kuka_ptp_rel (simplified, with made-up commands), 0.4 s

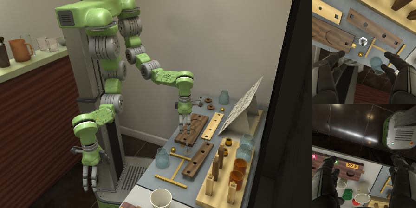R joints 87 -28 59 81 120 148 -57, 99 -533 149, 0 0 -100, 0 100 0, 126, tips 18 -74 147, 18 74 147, -18 74 147, -18 -74 147. L joints -46 13 49 43 132 132 -87, 432 -170 167, 0 0 -100, 10 -100 0, 94, tips 18 57 147, 18 -53 147, -18 -53 147, -18 53 147. Torso joints 736. Base. Camera 509 -1145 878, -19 84 -51, 98 19 -6

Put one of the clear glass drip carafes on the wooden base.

L: PTP_REL {A1 -9.31, A2 2.64, A3 -9.82, A4 2.24, A5 5.06, A6 -8.25, A7 18.69}
L: GRIP(71.4)
L: SET_thumb({thumb_x 0.0, thumb_y -10.3, thumb_z 0.1})
L: SET_index({index_x 0.0, index_y 6.6, index_z 0.0})
L: SET_middle({middle_x 0.0, middle_y 6.6, middle_z 0.0})
L: SET_ring({ring_x 0.0, ring_y -7.6, ring_z 0.0})
